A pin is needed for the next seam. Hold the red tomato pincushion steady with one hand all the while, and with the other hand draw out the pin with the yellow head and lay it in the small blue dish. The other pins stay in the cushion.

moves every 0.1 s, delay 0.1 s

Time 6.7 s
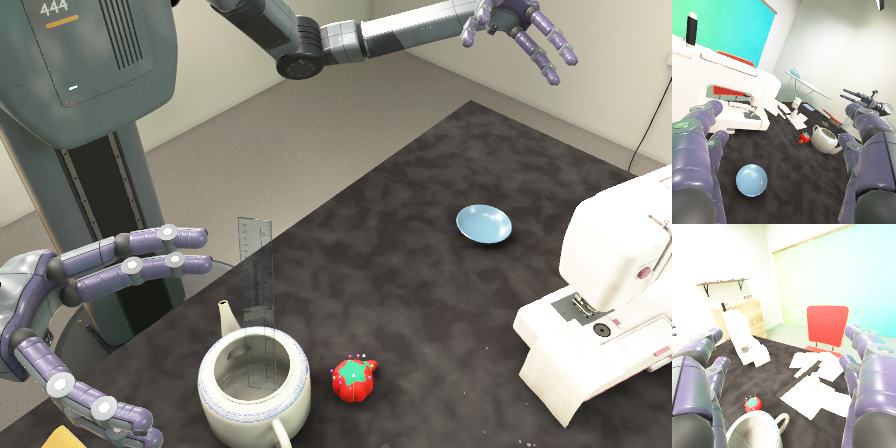C545 R465610330599507491490512401151t522413676i522587676m478587676r478413676e315651380 L578623481498507400409459499152t522588676i522412676m478412676r478588676e480657544

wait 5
R500500500
hold
hold
hold
Rt500501500i500499500m500499500r500501500 L500500499t500499500i500501500m500501500r500499500
R503503502500500502500t500509500i500491500m500491500r500509500 L498502493501500501500t500491500i500509500m500509500r500491500
R507507505499499504500t500512500i500488500m500488500r500512500 L496505485503501502500t500488500i500512500m500512500r500488500
R511511507499498507500t500511500i500489500m500489500r500511500 L494509477505502504500t500489500i500511500m500511500r500489500
R514514508499498509500t500507499i500490499m500490499r500510499 L493511471506502505500t500492500i500511500m500511500r500489500
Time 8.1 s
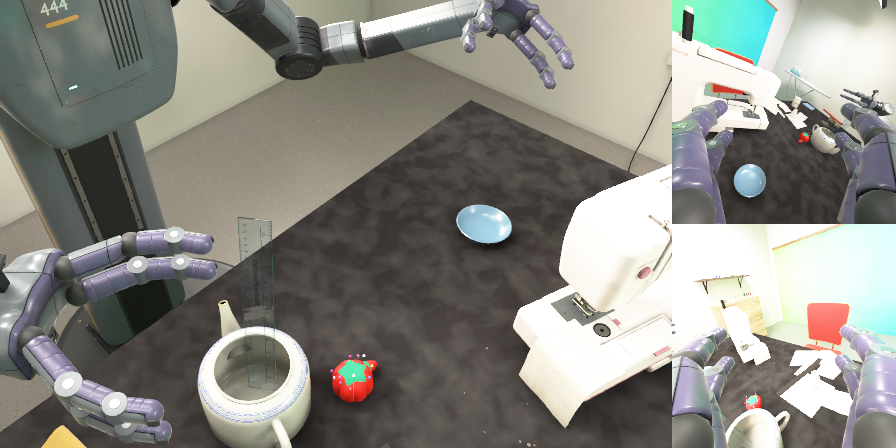C545 R467612331599510491490511401139t522421676i522579676m478579676r478421676e314650378 L577624478497509400409458499140t522579676i522421676m478421676r478579676e480657544

R517517510499498511500t500505500i500489500m500489500r500511500 L491514465507502506500t500495500i500511500m500511500r500489500
R519520512499497513500t500505500i500489500m500489500r500511500 L490516460508502506500t500495500i500511500m500511500r500489500
R521521512498497514500t500506500i500488500m500488500r500512500 L488517457508502507500t500494500i500511500m500511500r500489500
R521522512498497514500t500508500i500489500m500489500r500511500e515476465 L487518456509502507500t500493500i500511500m500511500r500489500
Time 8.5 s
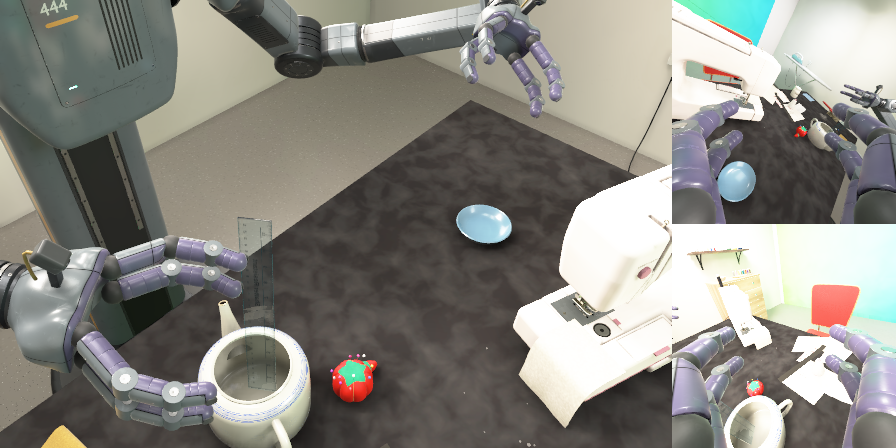C545 R474620336596526495493508401117t522429676i522566676m478566676r478434676e314639365 L573630462493519402413450497117t522570676i522434676m478434676r478566676e481656545

R521523512499497514500t500508500i500489500m500489500r500511500e526495474 L486518456509503507500t500492500i500511500m500511500r500489500
R521523511498497514500t500509500i500488500m500488500r500512500e533506480 L486518457508503507500t500492500i500512500m500512500r500488500
R521523512498497514500t500509500i500495500m500495500r500505500e536506481 L485519457509502507500t500491500i500512498m500512498r500488498
R521523513499496514500t500509500i500495500m500495500r500505500 L484519457509502507500t500491500i500512492m500512492r500488492
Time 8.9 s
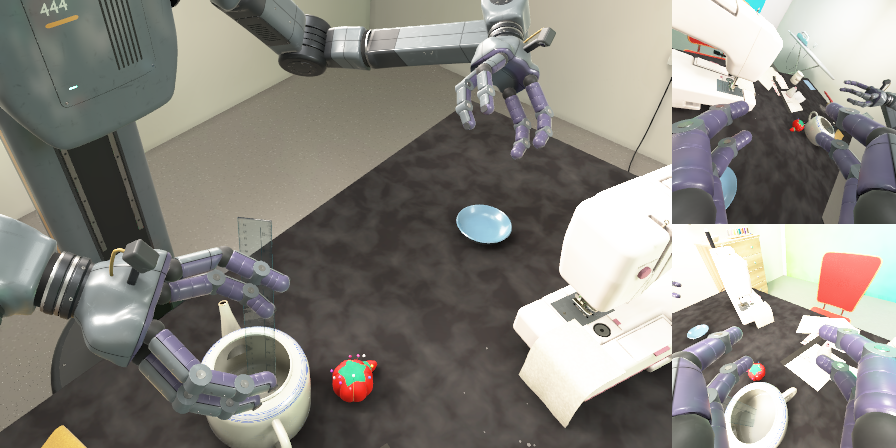C545 R484631341589545498496503400093t522439676i522552676m478552676r478448676e325635353 L567639443486531406419441493095t522561676i522447676m478447676r478553676e485655544

R521524512498496515500t500509500i500497500m500497500r500503500 L482520458509503507500t500491500i500512485m500512485r500488485
R521524512498497515500t500499500e541502484 L482521458509503507500t500491500i500512483m500512483r500488483
R520525513499497514500t500506499i500485498m500485498r500515498e540501487 L481522459509502508500t500489492i500511488m500511488r500490488
R519525513499497514500t500501500i500499500m500499500r500501500e541504492 L480522459509502508500t500488487i500510494m500510494r500490494e513501481
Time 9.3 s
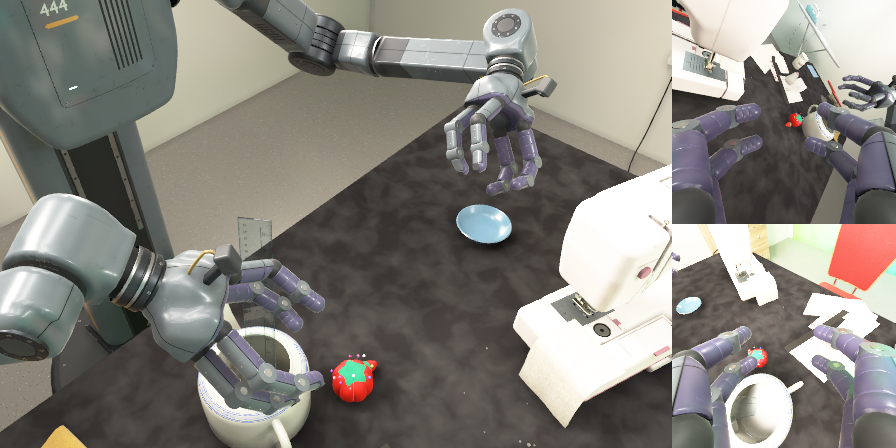C545 R493643347577564500501500400079t522449676i522547676m478547676r478453676e343637345 L559649423477542412426434487066t522549676i522465662m478465662r478535662e492653540

R518526514498497514500t500511499i500489498m500489498r500511498 L479522460509502507500t500488482i500509498m500509498r500491498
R517527514498497514500t500502501i500507501m500507501r500493501 L477522460509502507500t500488487i500513499m500513499r500487499
R514528515498497514500t500501500 L476523462509503507500t500491493i500505500m500505500r500493500
R512528516498497514500 L476524463509503507500t500493498i500505500m500505500r500495500
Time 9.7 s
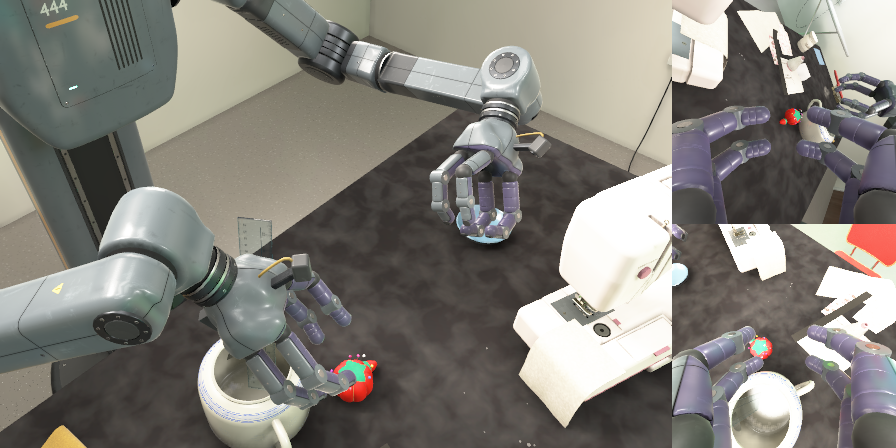C545 R501655353561579502506498400064t522456676i522539675m478539675r478461675e361639343 L549659405469551420434428480037t522533658i522477656m478477656r478523656e498653531

R510528516499497514500 L475524464509502507500t500495499i500503500m500503500r500497500e507505471
R508527517499497514500 L474524465508502507500t500496500r500497500
R506525517498497513500 L475523468508502507500t500493500
R504523516498498512500 L477521472508502506500t500494500i500501500m500501500
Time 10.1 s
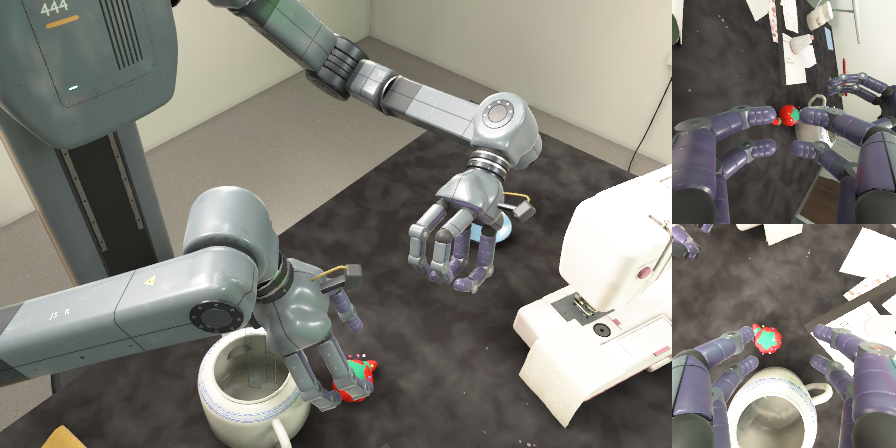C545 R505669360542591502511497401073t522454676i522546676m478546676r478454676e376640344 L538670389459557429441424473024t522525656i522482656m478482656r478518656e502655519

R502520515499498510500 L480518476506502505500t500494500
R501517513499498509500e518503507 L483515480505501504500t500499499i500502499m500502499r500498499
R501513509499498507500 L487511485504501503500t500498498i500506497m500506497r500494497
R500508507499499504500 L491508490503501502500t500499499i500501499m500501499r500499499
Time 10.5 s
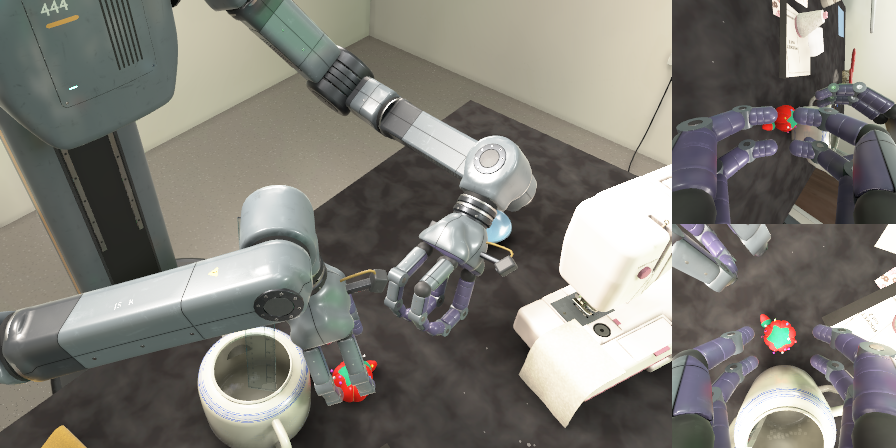C545 R505678367527596501515497401073t522454676i522546676m478546676r478454676e386640346 L529679378452560436447422466016t522518656i522483656m478483656r478516656e503655508

R500504504 L495504495t500497499i500503499m500503499r500497499
Lt500499501i500497502m500497502r500503502
hold
hold
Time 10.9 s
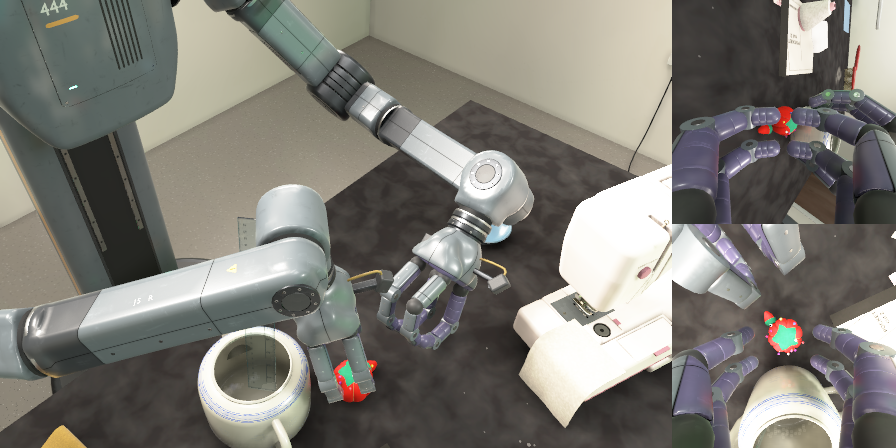C545 R505681368523597500516497401073t522454676i522546676m478546676r478454676e388640347 L526681375450561438448422465011t522516655i522486654m478486654r478513655e503656505

R501504499500500501500 L500501499501500500500
R502509499 L499501498r500501500
R503513499 L498501497501499501500
R503515500500501500500 L498502497501499501500
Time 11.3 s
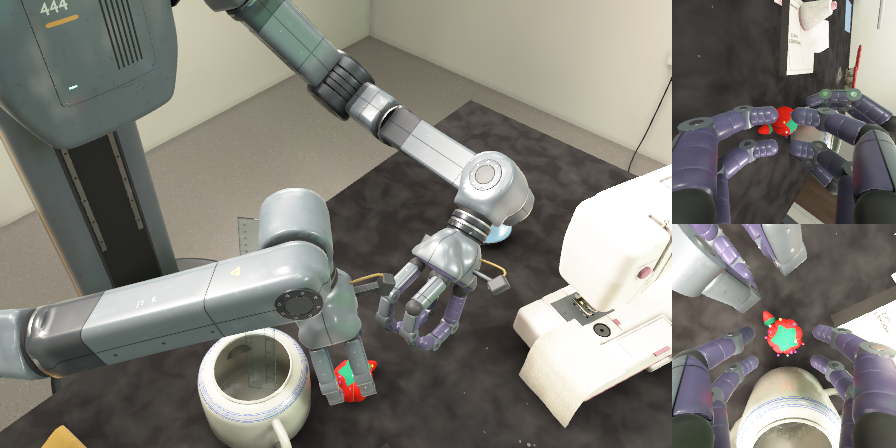C545 R506683368522597500516497401073t522454676i522546676m478546676r478454676e389641348 L526682375450561439448422464014t522517656i522484656m478484656r478516656e503655505

R503514500 L498502496501500500500
R503514500 L498502496501500500500
R503512500500500500500 L498502497501500501500
R502511500 L498502497502499501500
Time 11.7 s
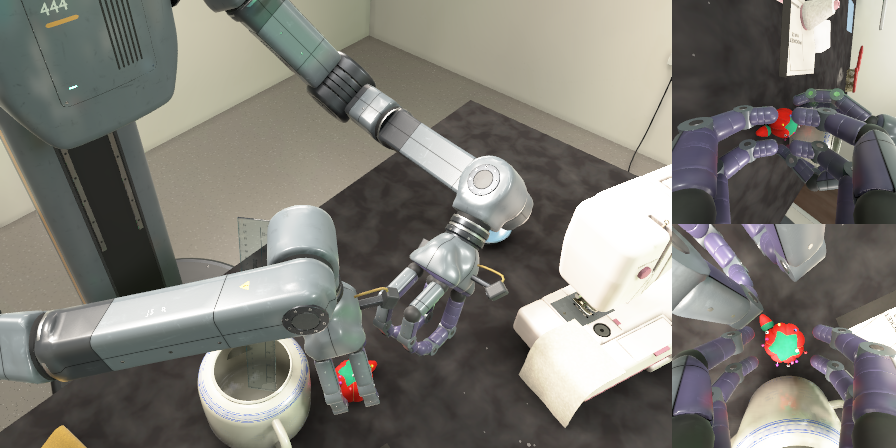C545 R507689368522597500515497401073t522454676i522546676m478546676r478454676e389642349 L525683373450562439450422463014t522517656i522484656m478484656r478517656e503655503

R502508500 L498502497
R501505500 L498501498
R500502500
hold
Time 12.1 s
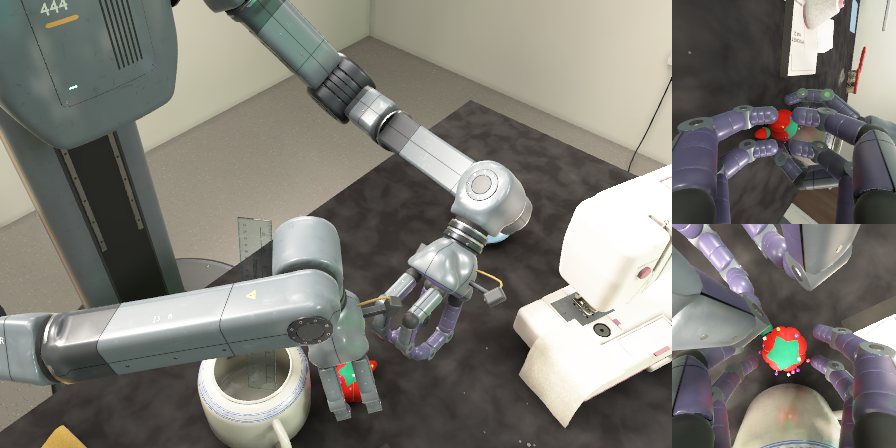C545 R508693368522598500515497401073t522454676i522546676m478546676r478454676e390643350 L524684372450562440451422461014t522517656i522484656m478484656r478517656e504655502

L500500500
hold
Rt500504500i500496500m500496500r500504500
Rt500512500i500488500m500488500r500512500 L499501499
Rt500512500i500488500m500488500r500512500 L497502498
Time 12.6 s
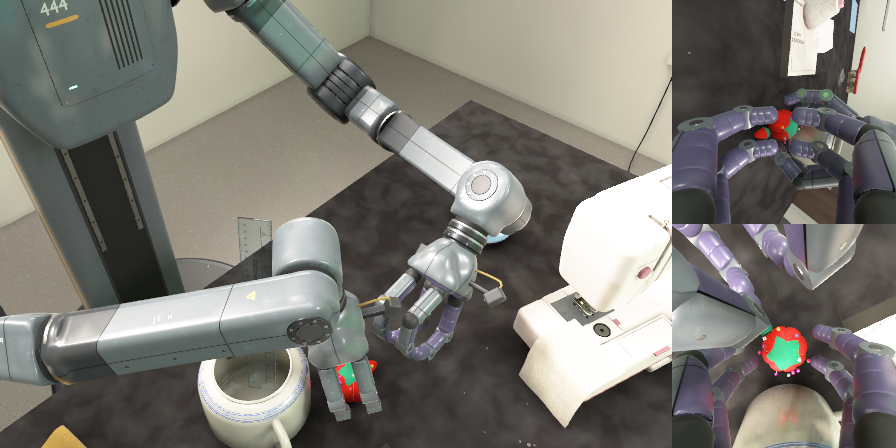C545 R508693368522597500515497401070t522456676i522545676m478545676r478455676e390643350 L524684372450562440451422461014t522517656i522484656m478484656r478517656e504655502

Rt500512500i500488500m500488500r500512500 L496503497
Rt500501500i500497499m500497499r500503499 L496504496e497503495
Rt500505499i500492498m500492498r500508498 L497505496500501500500e497503494
Rt500505500i500495500m500494500r500505500 L497504496
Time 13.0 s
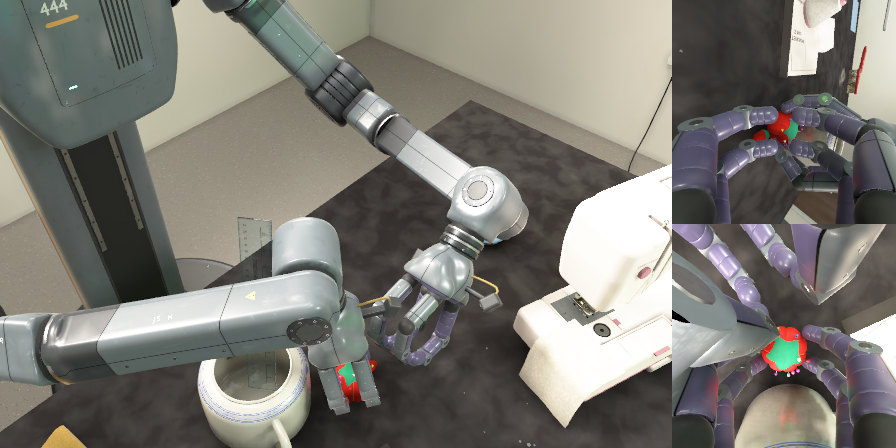C545 R508693368522597500515497401047t522467676i522533676m478533676r478467676e390643350 L522685371449562440451422461014t522517656i522484656m478484656r478517656e503656501

Rt500504500m500496500 L497504496
Rt500499500i500501500m500500501r500500501 L496504496
Rt500501500i500496499m500495499r500505499 L497503497
Rt500505498i500492497m500490497r500510497 L498503498
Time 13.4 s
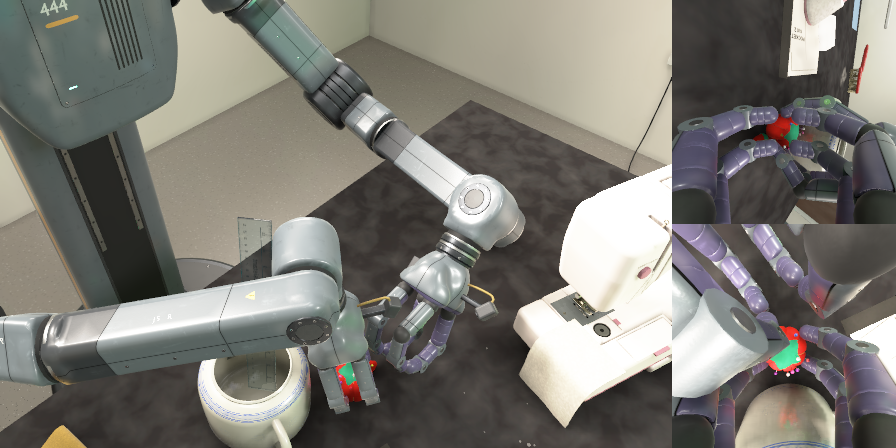C545 R508693368522597500515497401040t522470675i522529676m478531676r478469677e390643350 L521687369449562441450422461014t522517656i522484656m478484656r478517656e502657500

Rt500507498i500489497m500487496r500513496
L499500500
hold
Rm500490497
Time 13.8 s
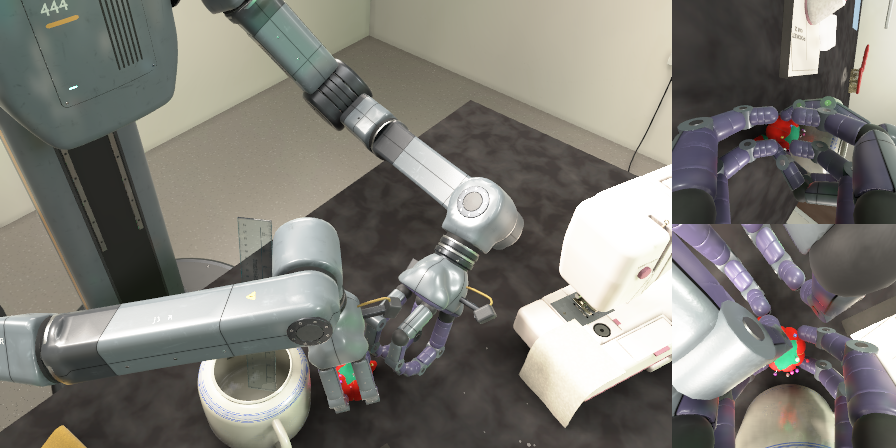C545 R508693368522598500515497401034t522473675i522526675m478529675r478470676e390643350 L521688368449562441450422461014t522517656i522484656m478484656r478517656e502657499

hold
Ri500493498 L499502499
Rm500491498 L497504498
L496505497
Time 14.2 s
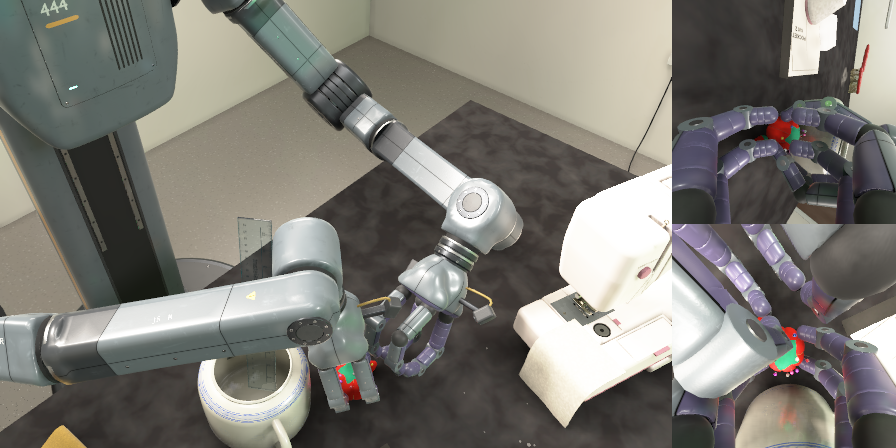C545 R508693368522598500515497401033t522473675i522525675m478528675r478471675e390643350 L520688368449562441450422461014t522517656i522484656m478484656r478517656e502657499

Rr500510497 L497504496
Rt500501500i500497499m500495499r500506498 L497503497
L498503498
Rr500506499 L498502498
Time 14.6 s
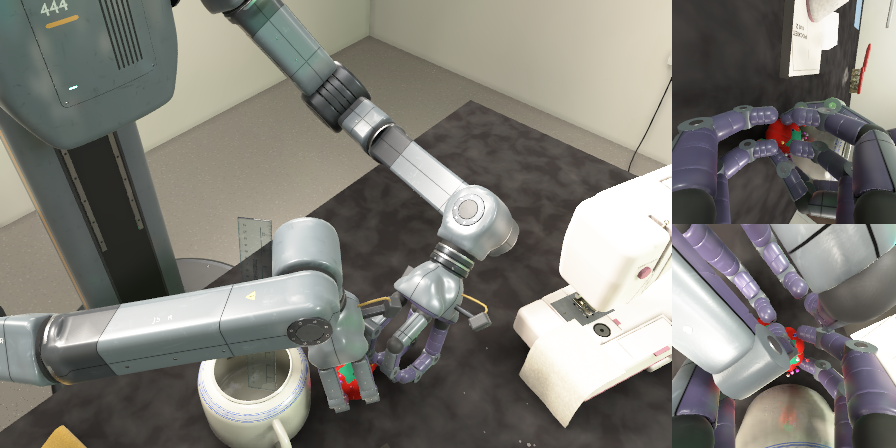C545 R508693368522597500515497401033t522473675i522525675m478528675r478471675e390643350 L519690367449562441450422461014t522517656i522484656m478484656r478517656e501658498

L499501498
hold
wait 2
Lt500495500i500505500m500505500r500495500
hold
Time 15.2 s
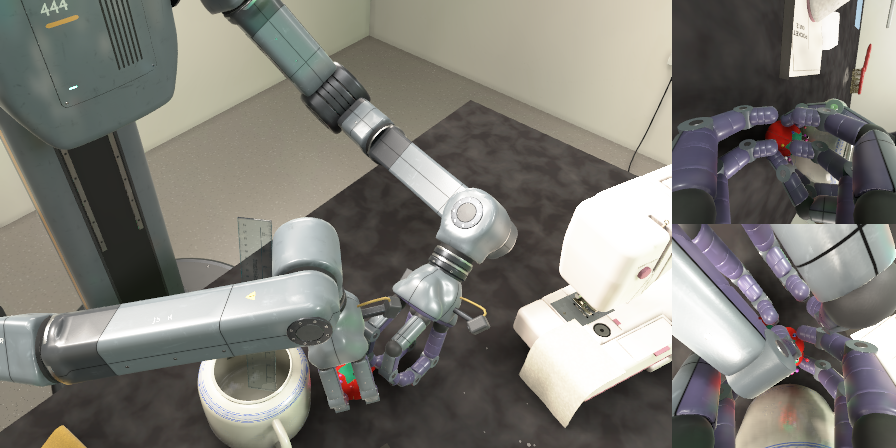C545 R508693368522597500515497401033t522473675i522525675m478528675r478471676e390643350 L519691366449562441450422461014t522517656i522484656m478484656r478517656e501658498

Lt500495500i500505500m500505500r500495500
Lt500496500i500505500m500505500r500495500
Rt500502499 Li500505500m500505500r500495500
Lt500497500i500505500m500505500r500495500
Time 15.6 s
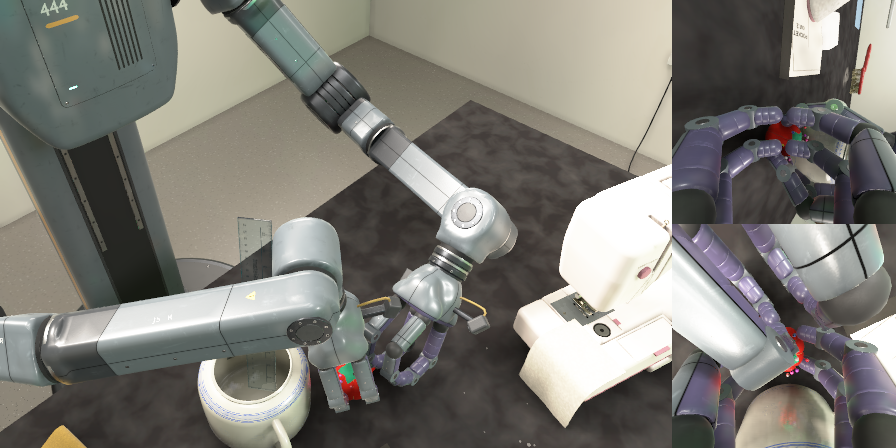C545 R508693368522597500515497401033t522473675i522525675m478528675r478471676e390643350 L519691366449562441450422461003t522511656i522489656m478489656r478511656e501658498

Lt500496500
Lt500500499i500502498m500502498r500498498
Rt500503500i500496499m500494499r500508498 Lt500500498i500503497m500503497r500497497
Rt500504499i500494498m500493498r500509497
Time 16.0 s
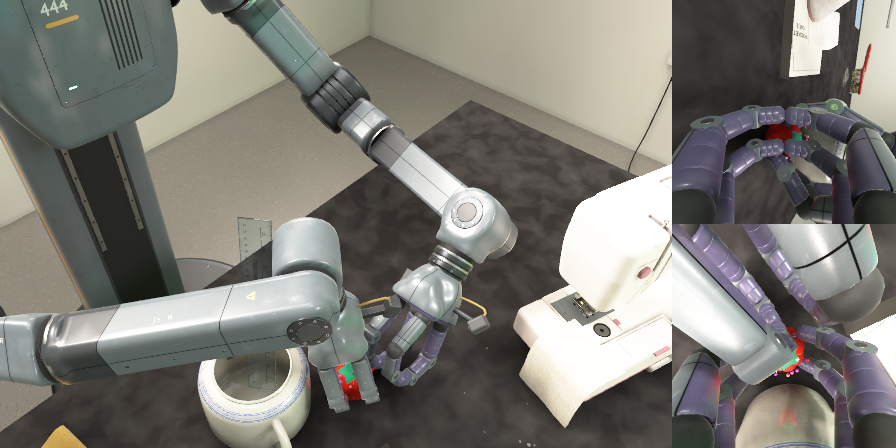C545 R508693368522598500515497401033t522473675i522526675m478528675r478471676e390643350 L519691366449562441450422461000t522508656i522492657m478492657r478509657e501658498

Ri500493498m500491498r500510497 Lt500499499i500502499r500497498
Rt500501500i500497500m500495499r500506499 Lt500499500
L500499501
hold
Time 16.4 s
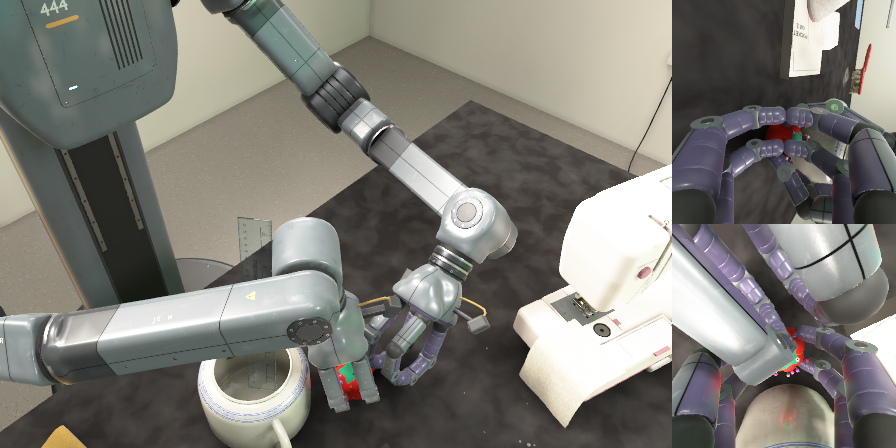C545 R508693368522597500515497401032t522474675i522525675m478528675r478471675e390643350 L519691366449562441450422461000t522510655i522493655m478492656r478509656e501658498

Rt500502499i500497499r500506498 L500498500
L500497500
L500497500
L500496501
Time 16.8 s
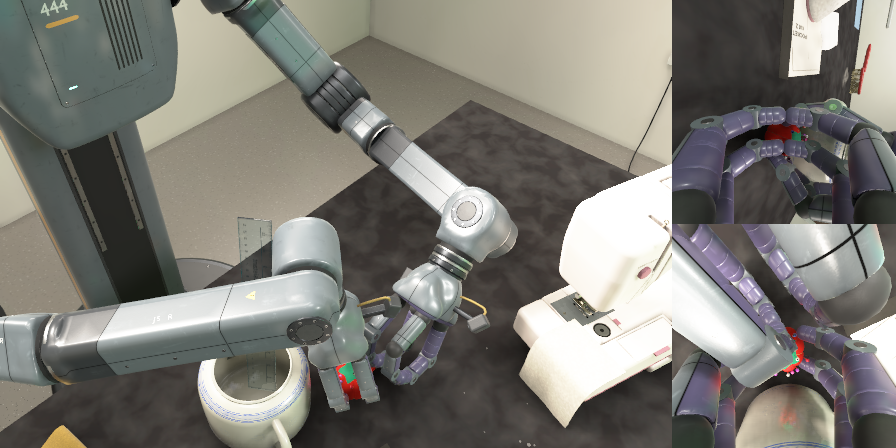C545 R508693368522597500515497401033t522474675i522525675m478528675r478471675e390643350 L519690366449562441450422461000t522509655i522493655m478492656r478509656e501658498

L500495501
L500494500
L500493500
L501491501
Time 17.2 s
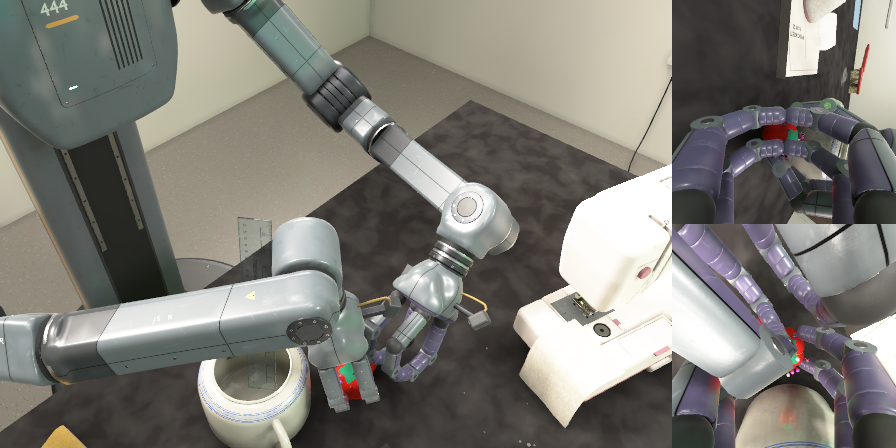C545 R508693368522597500515497401033t522474675i522526675m478528675r478471675e390643350 L519688366449562441450422461000t522509655i522493655m478492656r478509656e501657498

L503490501
L505490501
L505491502
L504492502
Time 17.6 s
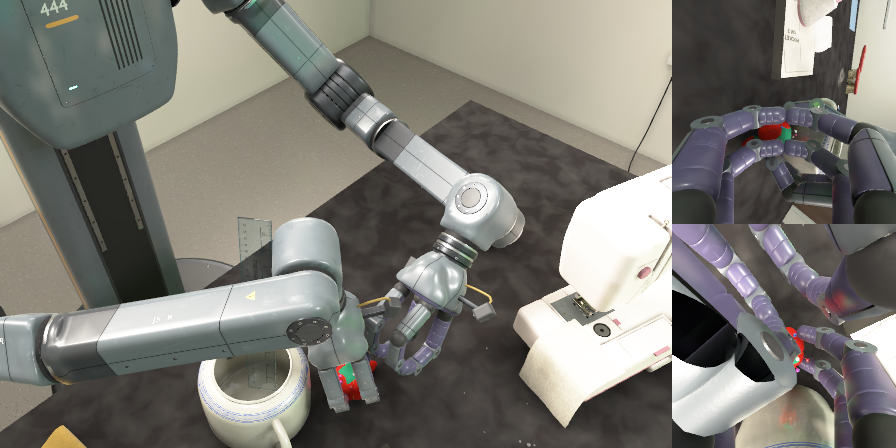C545 R508693368522598500515497401033t522474675i522526675m478528675r478471675e390643350 L520684367449562441450423461000t522509655i522493655m478492656r478509656e503656498

L503494501
L502497501
hold
hold
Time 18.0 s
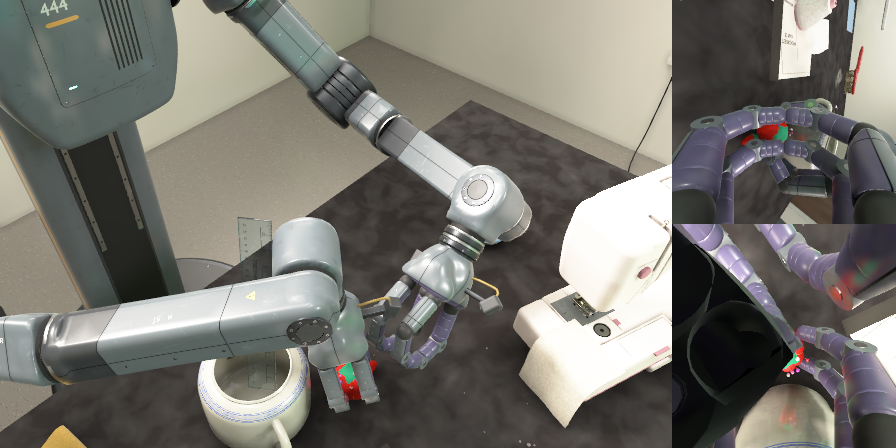C545 R508693368522597500515497401033t522474675i522526675m478528675r478471675e390643350 L521681367449562441450422461000t522509655i522493655m478492656r478509656e504655498

hold
L504497506500499497500
L509494514500498494500e501499515
L515490523500497491500e502498524
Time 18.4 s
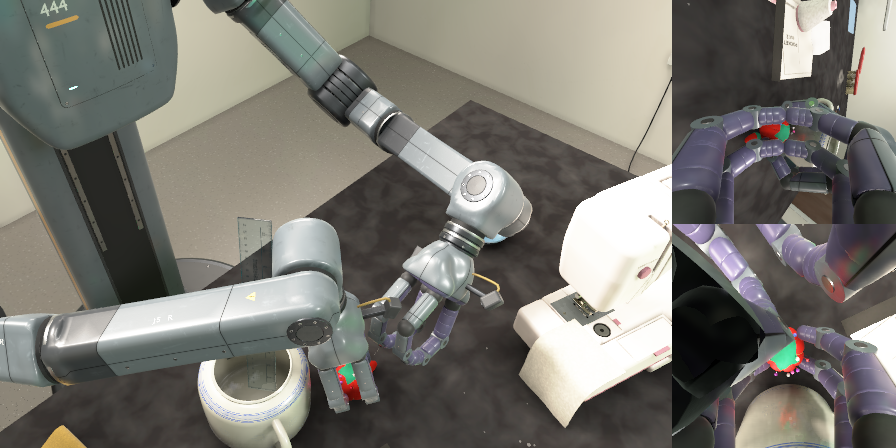C545 R508693368522597500515497401033t522474675i522526675m478528675r478471675e390643350 L523681369452564440448424460000t522509655i522493655m478492656r478509656e504655500

L519488529500496489500
L524488534500496487500
L527487537499495486500
Ri500496499 L528488538499495486500e500487541
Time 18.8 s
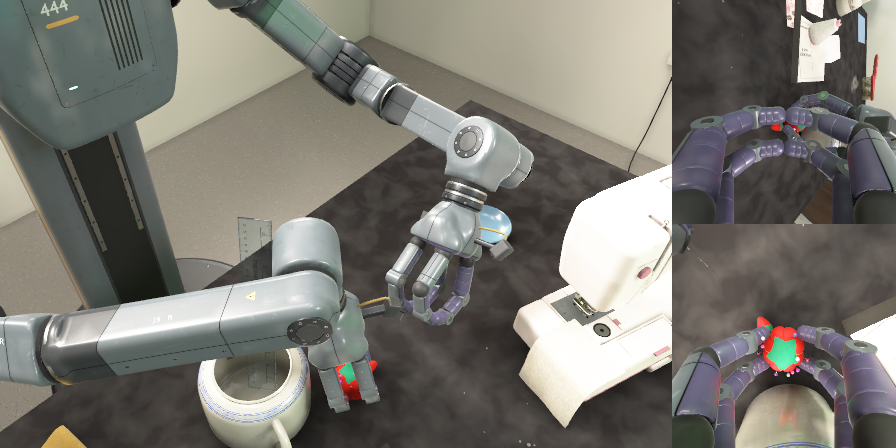C545 R508693368522597500515497401033t522474675i522526675m478528675r478471675e390643350 L533676383469571437438435457000t522509655i522493655m478492656r478509656e506653514

L528490539500495485500e498487540
R500500500 L529492538500495485500e497485540
L529494538500495485500e495483540
L529495539500495485500e491482540
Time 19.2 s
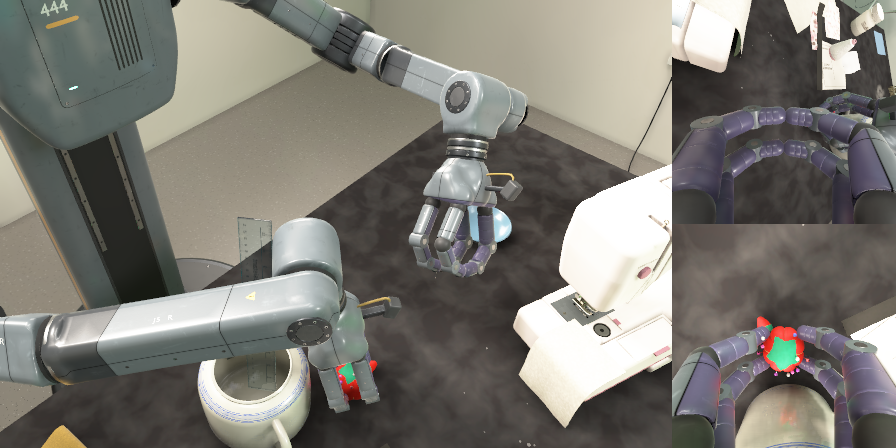C545 R508693368522597500515497401033t522474675i522525675m478528675r478471675e390643350 L547672400491576435428450452000t522509655i522493655m478492656r478509656e505646533

L528498540500495485500e488482539
L528501540500495485500e484484537
L528503539500494485500e480488533
L528507539500494485500e476493529
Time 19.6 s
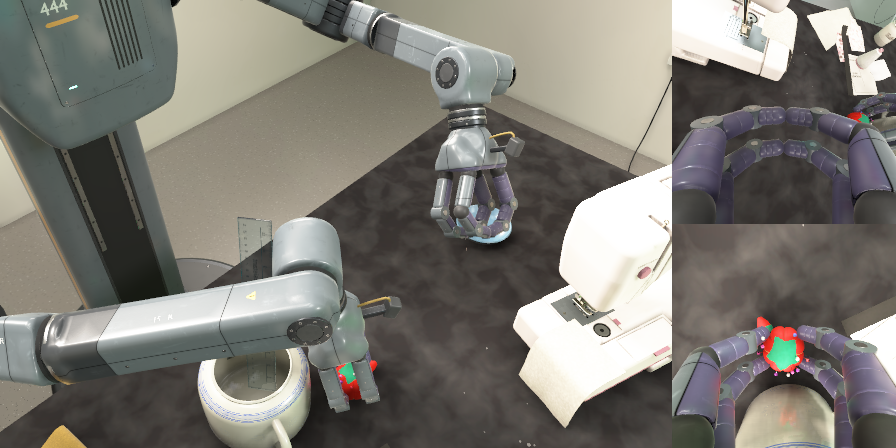C545 R508693368522597500515497401033t522474675i522525675m478528675r478471675e390643350 L560671419514575435422468446000t522509655i522493655m478492656r478509656e499639550

L527510539500495485500e472499525
L525513538500495485500
L522516537500494485500
L519517532500494487500
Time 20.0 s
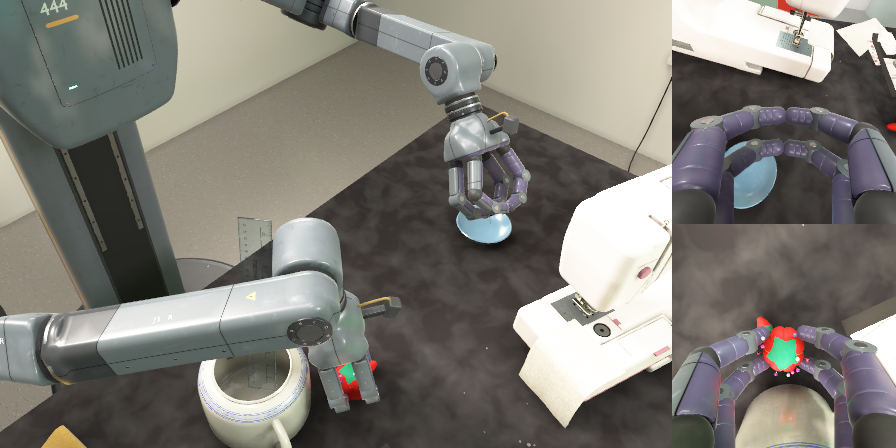C545 R508693368522598500515497401033t522474675i522525675m478528675r478471675e390643350 L572676436536569437421486440000t522509655i522493655m478492656r478509656e487637561

L515516527500496489500
Rr500505499 L511514520500497492500
Rt500501500 L507511513500497495500
L503505507500498497500
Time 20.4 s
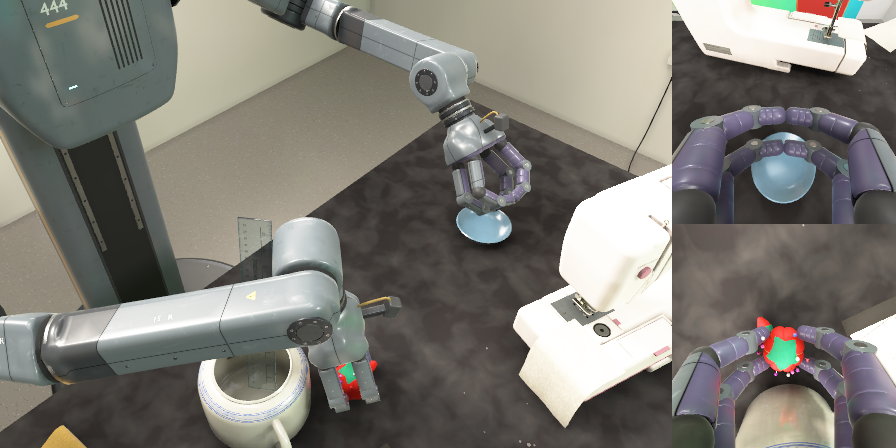C545 R508693368522597500515497401033t522474675i522525675m478528675r478471675e390643350 L579682447549562439424497436000t522509655i522493655m478492656r478509656e476640566

hold
hold
hold
L499505499
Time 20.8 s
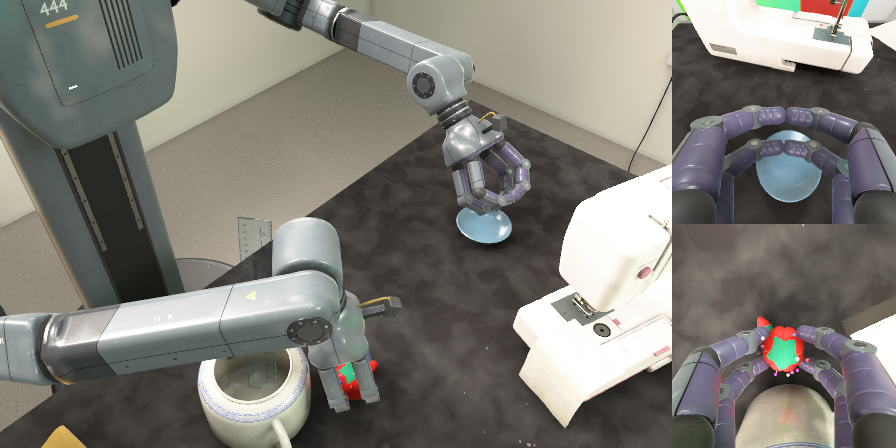C545 R508693368522597500515497401033t522473675i522525675m478528675r478471675e390643350 L579683448551561440424499435000t522509655i522493655m478492656r478509656e474640566

L498510499
L497513500
L495513501
L495512502
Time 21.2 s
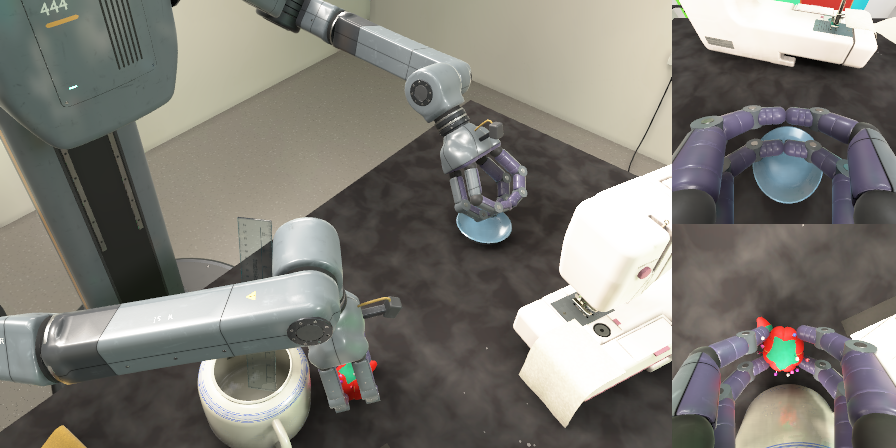C545 R508693368522597500515497401033t522473675i522525675m478528675r478471675e390643350 L578687448551561440424498435000t522509655i522493655m478492656r478509656e473641566

L495511502e493505499
L494510502
L495508502
L496505501
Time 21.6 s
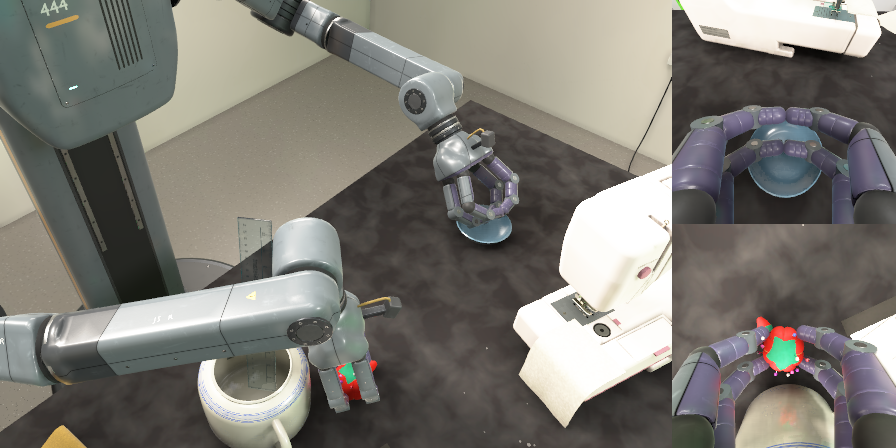C545 R508693368522598500515497401033t522473675i522525675m478528675r478471675e390643350 L576692449551561440424499435000t522509655i522493655m478492656r478509656e470643566

L497503501
hold
hold
L500500500
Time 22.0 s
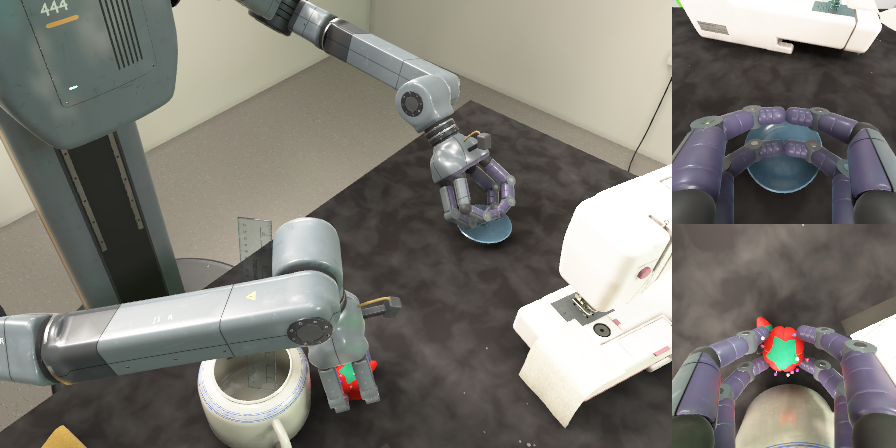C545 R508693368522597500515497401033t522473675i522525675m478528675r478471675e390643350 L575693449551561440424499435000t522509655i522493655m478492656r478509656e469643566

hold
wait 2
Lt500502500i500498499m500499499r500501499
Lt500507501i500491500m500493500r500507500
Lt500511502i500487500m500488500r500511500
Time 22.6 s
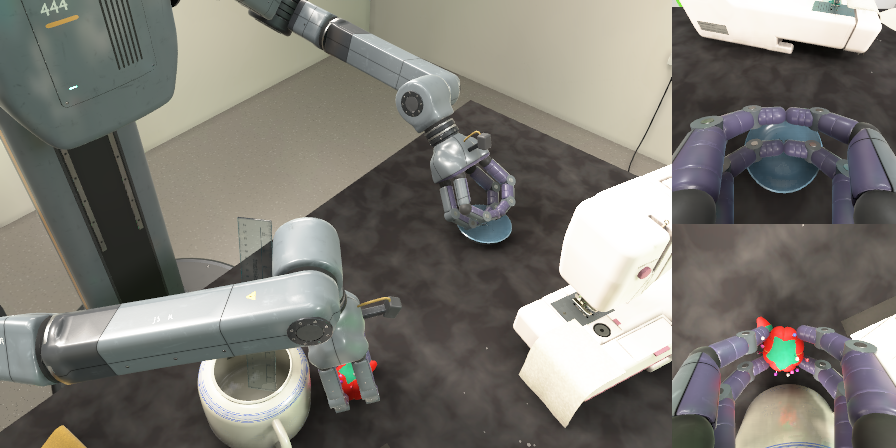C545 R508693368522597500515497401033t522473675i522525675m478528675r478471675e390643350 L575693449551561440424498435000t522510655i522493655m478491656r478509656e469643566

Lt500509501i500489501r500511501
Lt500505500
Lt500501499m500496500r500503500
Lm500497501
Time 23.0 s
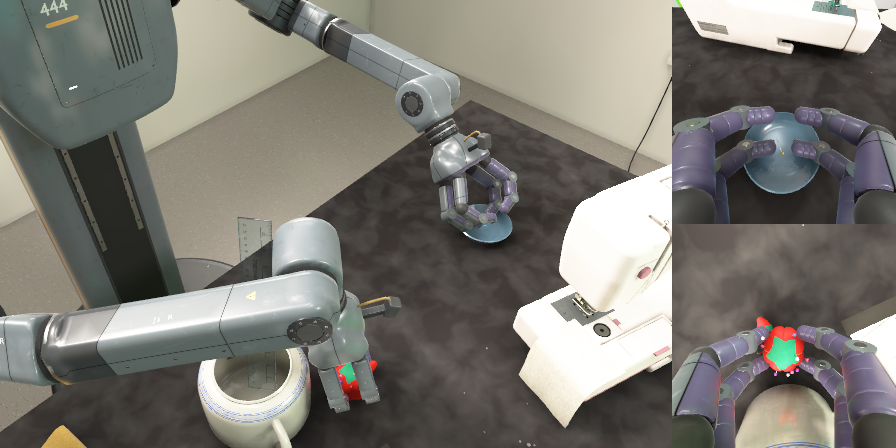C545 R508693368522597500515497401033t522473675i522525675m478528675r478471675e390643350 L575693449551561440424499435021t522521657i522480656m478481655r478520656e469643566

L500499500m500497501
L500498500
L500496500
L500493500m500501500
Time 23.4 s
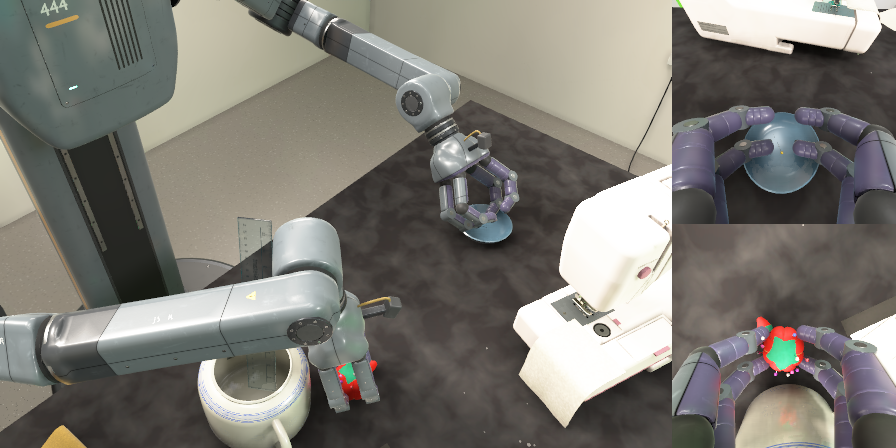C545 R508693368522597500515497401033t522473675i522525675m478528675r478471675e390643350 L575693449551561440424499435022t522520656i522480656m478478656r478520656e469643566

L499490500
L498485502
L496480504
L495476506
